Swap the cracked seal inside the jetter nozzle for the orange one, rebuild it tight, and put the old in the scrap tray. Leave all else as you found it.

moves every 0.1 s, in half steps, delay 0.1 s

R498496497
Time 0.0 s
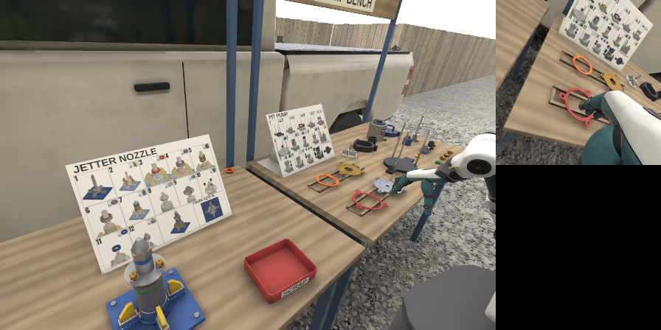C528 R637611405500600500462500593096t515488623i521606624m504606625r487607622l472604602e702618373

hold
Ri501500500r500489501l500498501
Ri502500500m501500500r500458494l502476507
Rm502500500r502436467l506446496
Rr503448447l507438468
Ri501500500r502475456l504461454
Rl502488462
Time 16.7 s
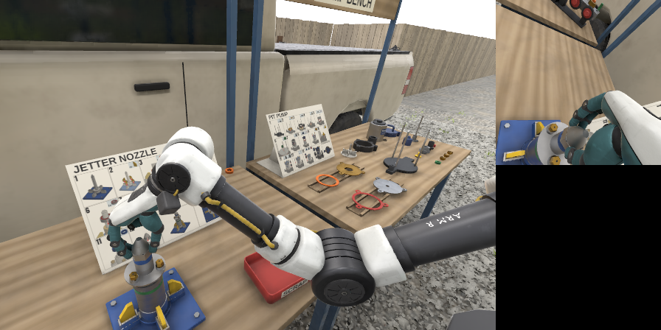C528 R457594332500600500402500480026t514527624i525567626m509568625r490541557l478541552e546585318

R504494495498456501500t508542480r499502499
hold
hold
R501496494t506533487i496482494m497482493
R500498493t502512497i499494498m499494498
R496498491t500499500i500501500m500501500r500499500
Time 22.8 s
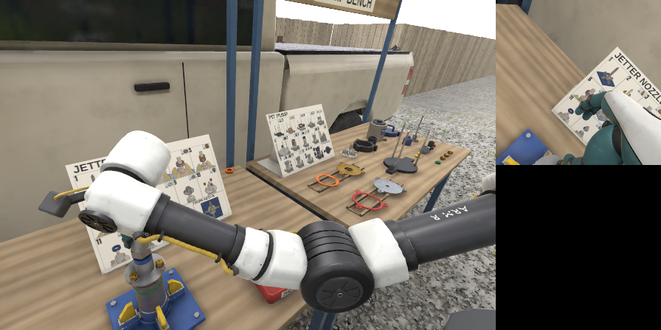C528 R445592337500600500423500563061t518517624i524593626m506594626r490541566l479539559e538574307

R537500527500514500500t496481499
R524498537502514499500t495488498
R505498541502514499500t494495499
R491496539502512499500t492502500
R476494528501512502500t489509502
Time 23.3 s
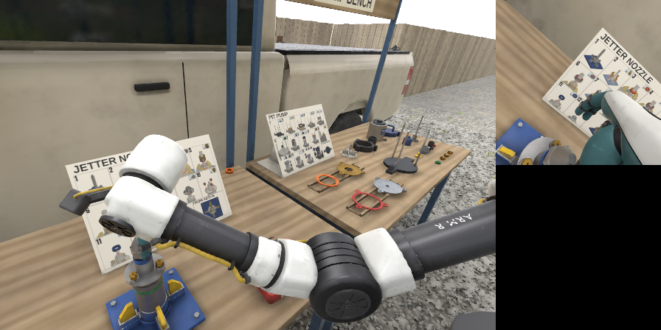C528 R452593341500600499432501573092t525487622i524593626m506594626r490541566l479539559e540578309

R465494513501514502500t492515503
R464496491501516502500t501515502
R475500469501516502500t508509502
R494498455501516502500t513503502
R515498449500516500500t515494501
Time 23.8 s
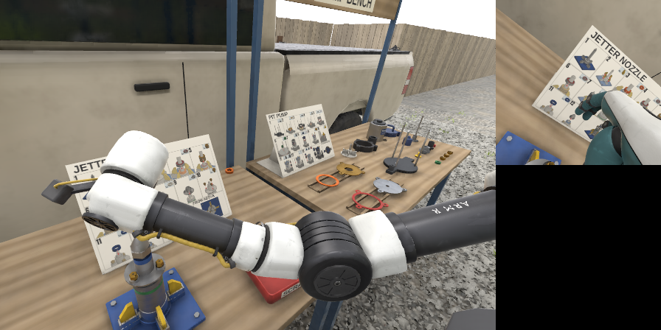C528 R446593345500600500441500580072t503507623i524593626m506594626r490541566l479539559e536570309

R517500448t510489500
R515498452t502487499
R540490466t499495500
R566488479t496499500
R556492489
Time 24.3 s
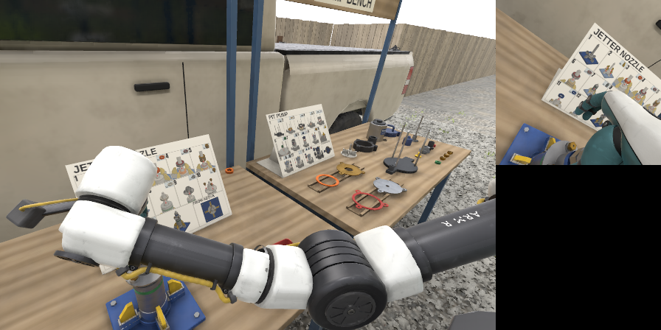C528 R450592333500600500446500584080t520499624i524593626m506594626r490541566l479539559e538573302

R522494494
Rt499501500
hold
hold
hold
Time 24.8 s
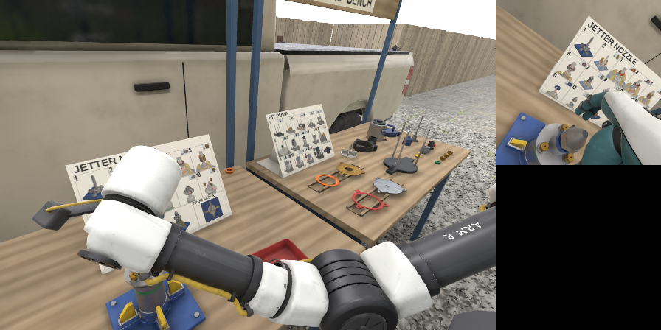C528 R457592332500600500446500584079t516500624i524593626m506594626r490541566l479539559e541579300

R503496498500514500500t500512500i500489500m500489500
R503496498500528500500
R500496497500534500500t500512500i500490500m500488500
R500496497500534500500t499510500i500490500m500488500
R503496498500534500500t499510500i500489500m500487500
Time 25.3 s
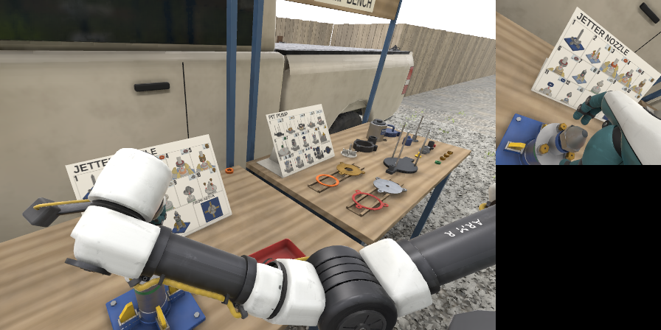C528 R457592332500600500460500592057t516511624i523583626m506583626r490541566l479539559e540576300

R503496498501536502500t500509500i500488500m500487500
R503496498500536500500t500509500i500487500m500487500
R502496496500532500500t500510500i500486500m500487500
R503496498500518500500t500510500i500499499m500499499
R502498496500506500500t501506498i499495498m500495497
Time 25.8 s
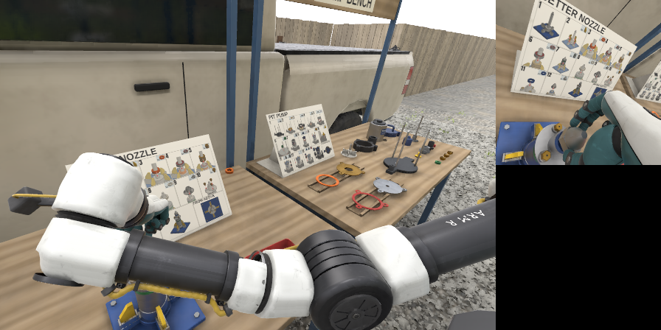C528 R457592333500600500491500600030t515523625i524568627m506566627r490541566l479539559e536568299

Rt503520494i498490496m499490494r500500498l500500498
Rt504530489i498481494m499482492r500500497
R502496496t503532488i497480494m499482492l501500497
R502496496500496500500t503532488i497479494m499481492r500500497
R502496496500482500500t503529489i497482494m499483493r500500497l501501498
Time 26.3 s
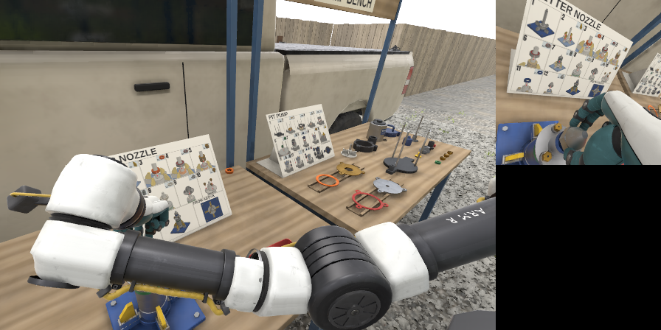C528 R457592332500600500494500600027t515525624i524568626m506566625r490540563l479540557e535567299

R502496496500464500500t502526492i498483495m500484494l500500498
R502496496500440500500t502527491i498482495r500500497l500500498
R504496495500424500500t503531489i497481494m500482493l500500498
R504496495500414500500t503533488i497480493m499481492r500501497l500501498
R502494496501418502500l500501498
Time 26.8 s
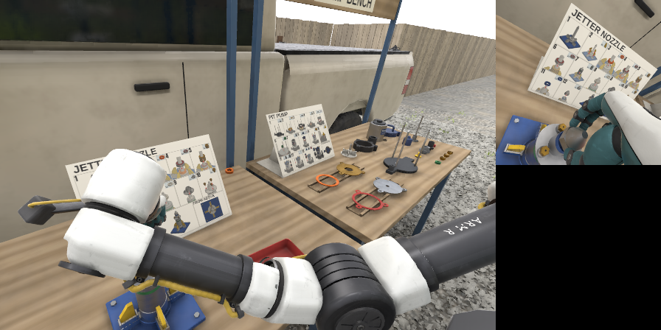C528 R457592332500600500456500590027t515525624i524568626m506566626r490540560l479540554e540577300

R505490496501446502500r500501498l500501498
R505486496500478500500
R505486496
Rr500501499l500501499
R503490498
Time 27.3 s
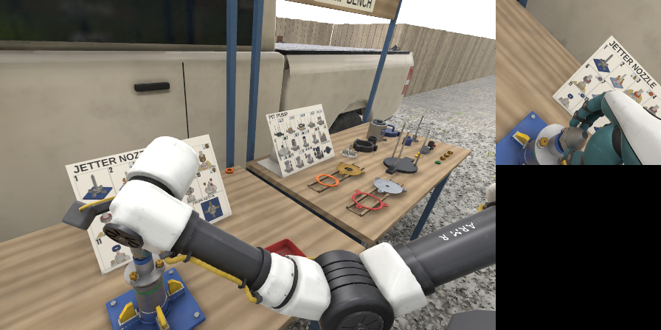C528 R457591332500600500425500566027t515525624i524567626m506566626r490541557l478541551e543582303

hold
R505488496
R504478499t503526492i497484495m500485494r499501499
R506464505501498502500t503523493i498486496m500487495
R519460523501494502500t503525492i498485495m500486494
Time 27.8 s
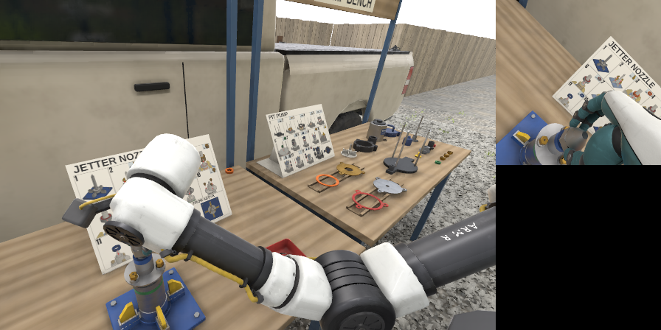C528 R457589332500600500425500566027t515524624i524567626m506565626r490542556l478542550e543582303

R541466542500488500500t503529490i498483495m499485493
R560474562500482500500t503532488i497482494m499483492
R570482575500478500500t503534487i496481493
R573496580499476498500
R574504582500476500500i497481494
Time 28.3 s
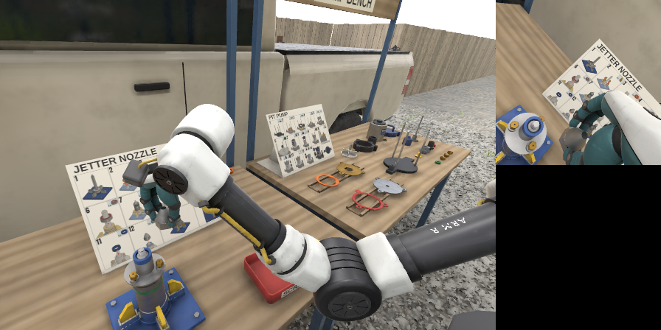C528 R468583345499600500417499556027t516524624i524567626m506565626r489543556l478542550e546586315

R573514576500478500500
R571524574500478500500
R566540571500480500500
R561554564500482500500
R554568554499484498500
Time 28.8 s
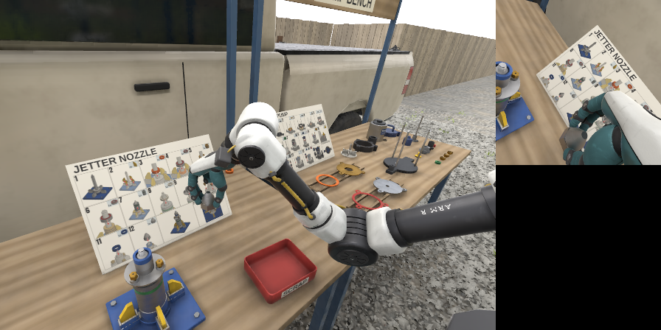C528 R486589366499600500407499538027t516524624i524567626m506565626r489543556l478542550e567594347

R547578547499484498500
R537588537498488501500
R528594529498492501500
R521600522500494500500
R516602515501496502500
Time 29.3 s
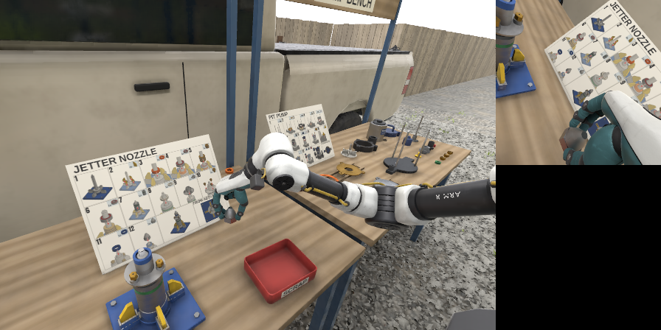C528 R497611378500600500403500526027t516524624i524567626m506565626r489543556l478542550e596591367

R511598509501498502500
R506586505
R503570500
R500554497500498500500
R500534497
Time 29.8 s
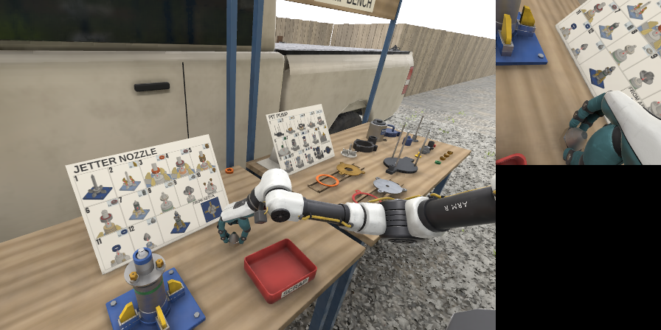C528 R499636381500600500403500524027t516524624i524567626m506565626r489543556l478542550e602598361

R502520499
R502508499
hold
R500496497
hold
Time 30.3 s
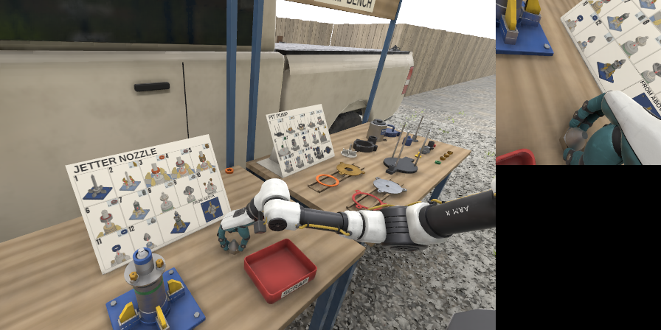C528 R499642381500600500403500523027t516524624i524567626m506565626r489543556l478542550e601600359

hold
hold
hold
R499498498
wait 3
Rt501518495i498490497m500491497
R502496499t501500500i500499500m500499500
R502494499t500498500i500502500m500502500
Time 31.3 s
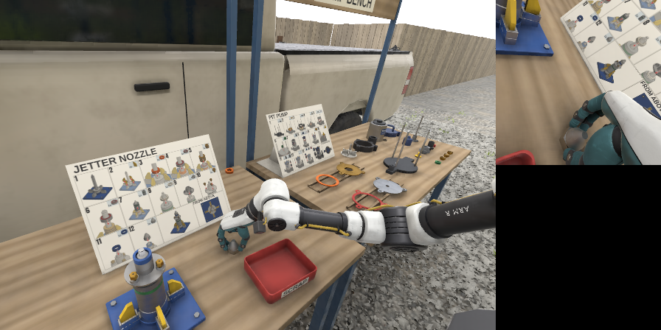C528 R499642381500600500403500523028t515524624i524567626m506565626r489543556l478542550e601600359

R502490499t500496500i500504500m500504500
R500470497t500492499i500510499m500511499r500499502l500499501
R500448497t500480499i499521499m500522499r500498506l501498505
R500434497t500479500i499523500m500524500r500499504l500498504
R500434497t499486500i499516500m500517500r501497504l501498506
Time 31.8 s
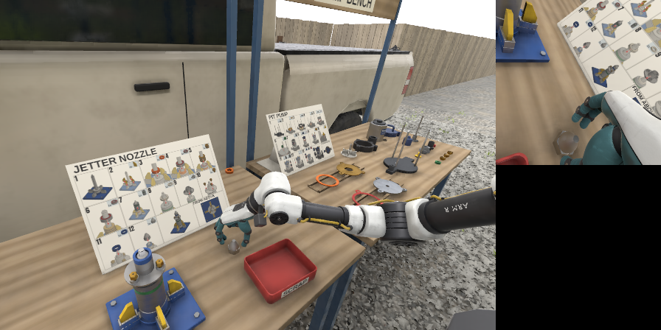C528 R499635381500600500403500523058t516509624i524583626m506582626r490541559l478541553e601598361

R494444495496500501500r500499505l500500503
R485458489488500504500l500501503
R471466481478498506500l501500502
R461470477470498507500r500500502l501499502
R453474473464498509500r500500501
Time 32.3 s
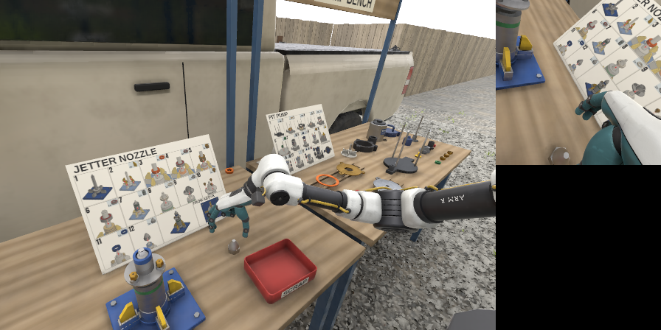C528 R495623378497599489403499523079t515500624i523594626m506594626r490540565l478540558e599593366

R450478469461496508500
R450480469463496510500
R454482471464498509500
R464486477470498507500
R473488480479498505500
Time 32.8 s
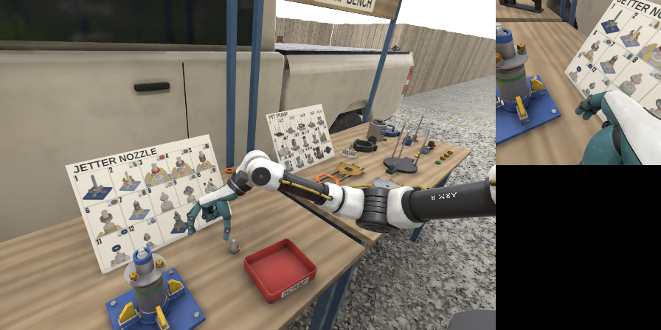C528 R482619370491590457402500520079t515500624i523594626m506594626r490540566l479539559e587591365

R478492484484498505500
R479492485484500505500
R470490480476500505500
R461488474470498507500
R454488467466496508500
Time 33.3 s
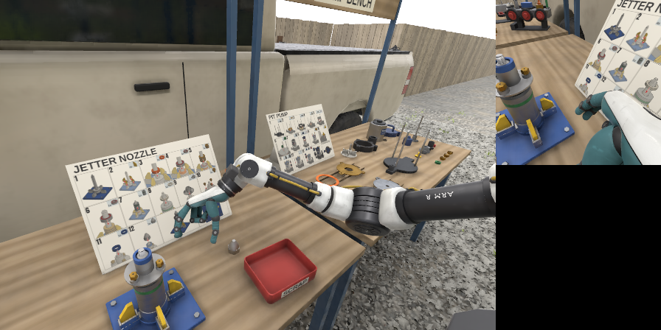C528 R474617364489579440402500519079t515500624i523594626m506594626r490540566l479539559e580590362

R451488464463496507500
R451490456463498507500
R453492455465498506500
R461496454472498506500
R473500456481500504500
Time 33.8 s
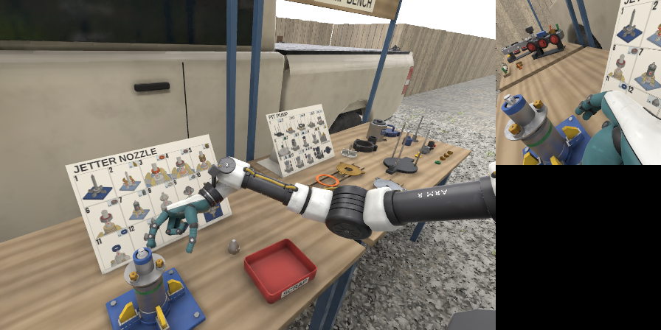C528 R461614354487555418401500515079t515500624i523594626m506594626r490540566l479539559e566586355

R484506450
R491506447498500501500
R495506442
R494504440
R495498449
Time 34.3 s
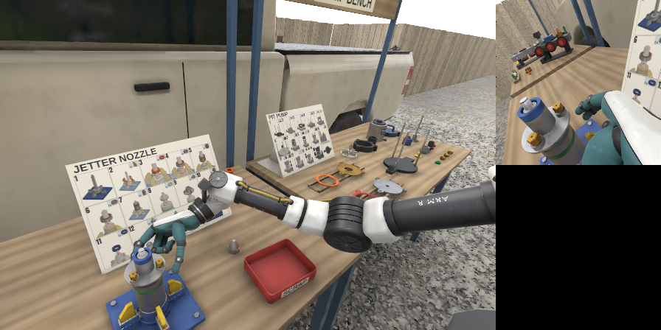C528 R457616340487550414401500515079t515500624i523594626m506594626r490540566l479539559e563589349

R497496462
R499496478
hold
hold
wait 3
R503496498
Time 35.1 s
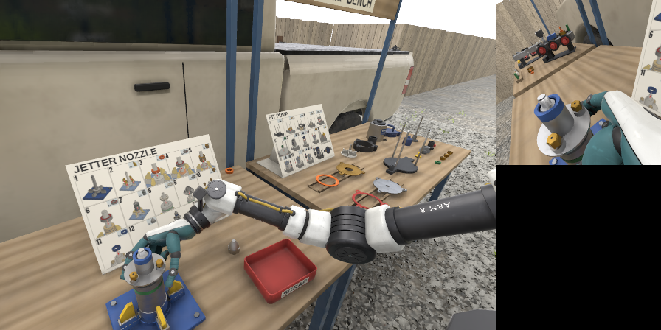C528 R456617334487550414401500515079t515500624i523594626m506594626r490540566l479539559e563592344

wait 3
Rt500514501i500489500m500488500
R503498498
Rt500512500i500489500m500488500
Rt500509500i500489500m500488500
R502496499t500495500i500488500m500488500
Rt500499500i500499500m500499500
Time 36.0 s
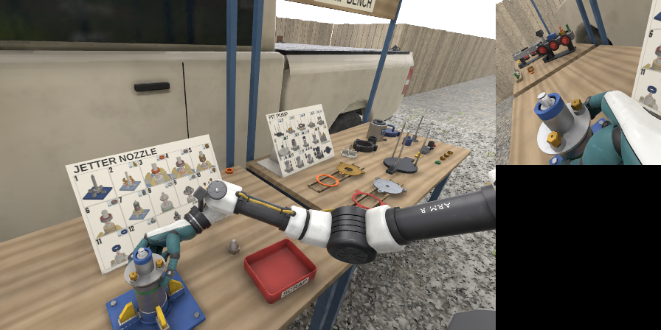C528 R457617334487550414401500515054t515511625i523581626m506581626r490540566l479539559e564593344

Rt501517498i499495499m500494497r500501499l500500499
Rt503537492i499490497m500489495r500500497l500500497
Rt504546487i498482496m499482494l501500497
R502492499t503542487m499481494r500500497
R500480500t503544486i498477495m499477493r500500497l501501498
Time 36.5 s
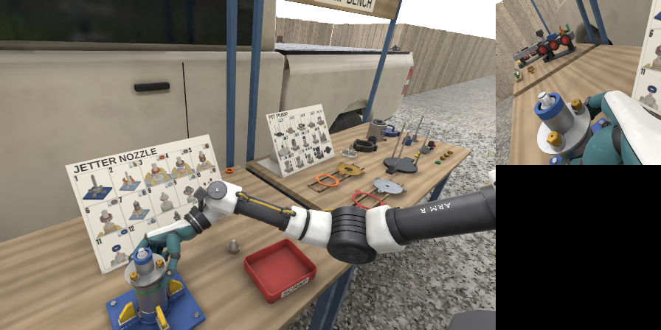C528 R457617333487550414401500515051t515513624i524579625m506579625r490540563l479539557e564593344

R500462500t504543486l501501498
R500434500m500476493r500500497l500500498
R503406500t508543486r500501497l500500498
R503384500
R503372500r500501498l500501498
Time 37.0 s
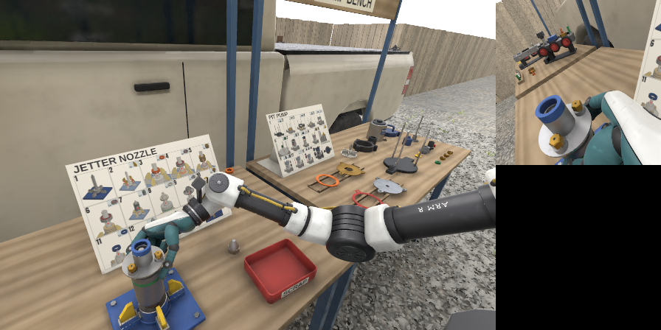C528 R457608333487550414401501515051t511513624i523578625m505579625r490540560l479540554e564592346

R501360502
R501366502r500501498l500501498
R503388498
R510416497
R532440504498498501500t510543486r500501499l500501500
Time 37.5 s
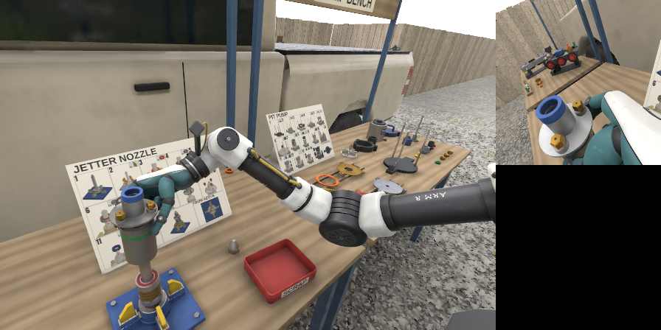C528 R457578334487550415401500516050t511513624i523578625m506579625r490541557l478541551e560585350

R560454511498496501500
R591476516500494500500
R607494518501494502500
R607520518500494500500
R599544514500494500500
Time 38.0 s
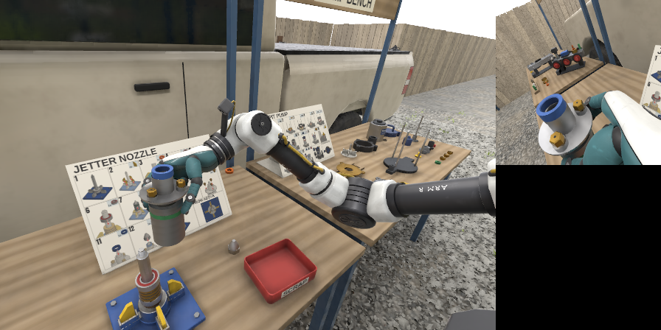C528 R473571337489550414401500513050t514513624i523578625m506579625r490542556l478542551e575584365

R583568512497494500500
R564584510497494500500
R549598509
R536602506500498500500
R527606503
